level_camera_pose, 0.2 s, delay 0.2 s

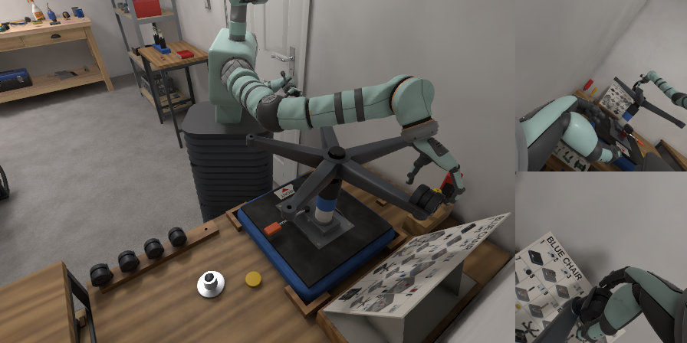R 350 407 420, -4 99 -12, 60 -8 -80, 68, tips 12 -2 104, 18 79 105, 4 80 105. L 144 572 1230, -45 9 -89, -89 0 45, 50, tips 12 -8 105, 18 -71 105, 3 -70 105. Base. Camera 839, -2 64 77, 100 3 0
R588602355496599488560492420068t500500500i500500500m500500500 L536643558455509411411500545050t500500500i500500500m500500500 B500500500

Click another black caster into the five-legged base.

R589593357497599488560492420068 L536643558455508411411500545050m500500499
